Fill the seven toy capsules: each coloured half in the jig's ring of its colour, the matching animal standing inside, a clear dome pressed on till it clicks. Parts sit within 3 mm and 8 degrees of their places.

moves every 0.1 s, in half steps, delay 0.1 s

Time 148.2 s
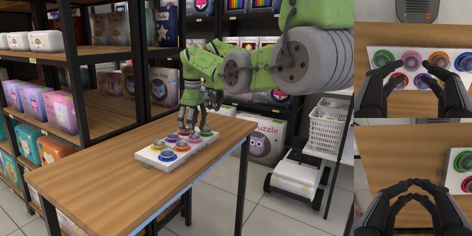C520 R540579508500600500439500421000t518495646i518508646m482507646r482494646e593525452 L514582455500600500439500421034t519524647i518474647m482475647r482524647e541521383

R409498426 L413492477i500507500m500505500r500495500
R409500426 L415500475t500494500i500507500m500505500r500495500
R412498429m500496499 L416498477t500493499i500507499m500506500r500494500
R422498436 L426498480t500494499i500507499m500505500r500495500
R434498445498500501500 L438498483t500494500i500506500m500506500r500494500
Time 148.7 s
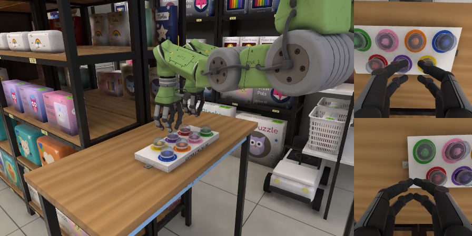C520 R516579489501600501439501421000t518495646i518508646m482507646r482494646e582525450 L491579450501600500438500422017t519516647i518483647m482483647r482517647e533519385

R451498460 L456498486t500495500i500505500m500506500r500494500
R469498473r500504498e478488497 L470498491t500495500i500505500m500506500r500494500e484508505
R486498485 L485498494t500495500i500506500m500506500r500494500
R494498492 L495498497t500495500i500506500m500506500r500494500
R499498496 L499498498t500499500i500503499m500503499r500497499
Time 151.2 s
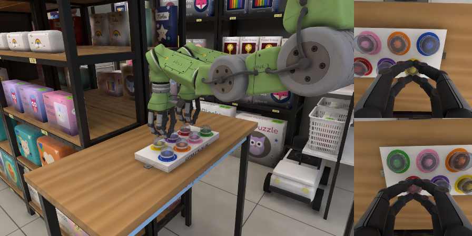C520 R512582473500600500439500421000t518495646i518508646m482506646r482493646e583527444 L488582440500600500438500421000t519506647i518493647m482494646r482506646e534523378

R500506500 L502508499
R502506499 L503506498i500504498
R503506498 L503504498t500497499
hold
L502504499
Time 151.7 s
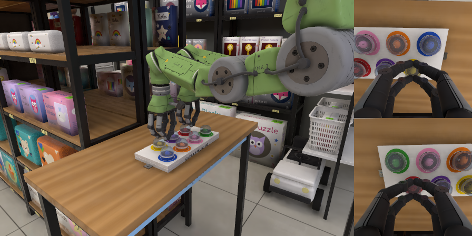C520 R512583473500600500439500421000t518495646i518508646m482506646r482493646e583528444 L488584441500600500438500422000t519506646i518493646m482494646r482506646e534524378

hold
Lt500498498
Rm500497499
R504508499 L502506496m500503498
R506518498 L502518496i500503498
R506530498 L502530496r500497498
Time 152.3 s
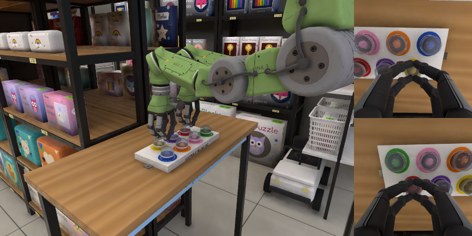C520 R512584473499600500439500421000t518495646i518508646m482506646r482493646e583528444 L488584441500600501438500422000t519507646i518494646m482494646r482506646e534524378

R509540498t500503499m500497499 L503540495r500497499
R509548498 L502546493i500503499
L502544493m500504500
R507544499 L502540493
R504532499 L502528496
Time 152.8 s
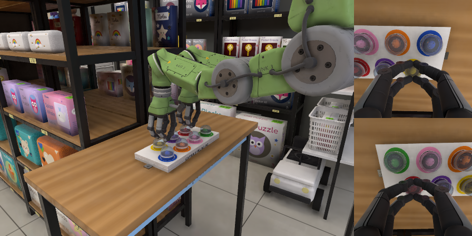C520 R512584473496600502439500421000t518495646i518508646m482507644r482493644e584529443 L488585441497600503438501421000t519506645i518493646m482493644r482506644e534525378

R504518499 L502516496m500505500
R502510499m500496500r500504500 L502508499m500505500r500496500
R502504499t500502499 L502502499
R503502498 L503502498
L503502498r500495499
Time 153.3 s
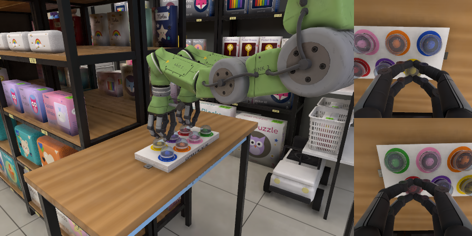C520 R512584473499600501439500421000t518495646i518508646m482507645r482493645e584529444 L488584441499600501438500422000t519506645i518493646m482494645r482507645e534524378

Rr500504499
Rm500496499
hold
R502500499 L503500498
R502492499 L503492498r500496499
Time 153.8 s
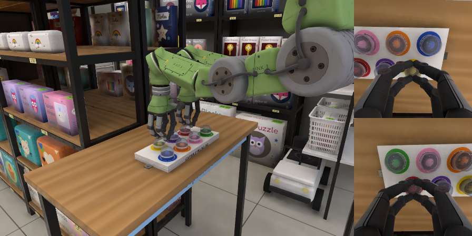C520 R512584473500600500439500421000t518495646i518508646m482506645r482494645e584528444 L488584441500600501438500422000t519506645i518493646m482493646r482506646e534524378

R509486483 L508486481
R525486447 L522486447t500497499
R538490419 L535490419
R541496410 L541496410
R533502426 L533502426
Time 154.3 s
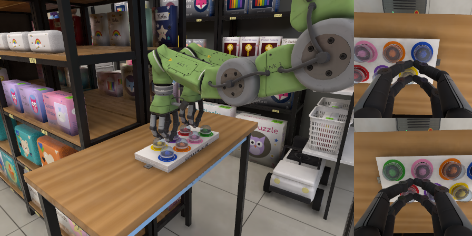C520 R516582464500600500439500421000t518495646i518508646m482506646r482494646e589529439 L492582432500600500438500421000t519506645i518493646m482493646r482506646e540524370

R518510461 L518510461
R503520490 L504520489
R500532503 L497530500
R502536503 L499534498
R507542499 L503540495
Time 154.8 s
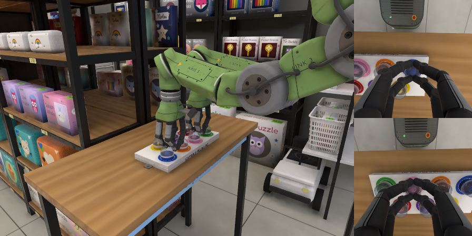C520 R520584454499600500439500421000t518495646i518508646m482506645r482494645e595531436 L496584422499600501438500422000t519506646i518493646m482493646r482506646e545525362

R507544499 L503544495
R506544501 L500544497
R504536502 L499536498
R504524502e501494502 L497522500e495522504
R501514502 L498512501
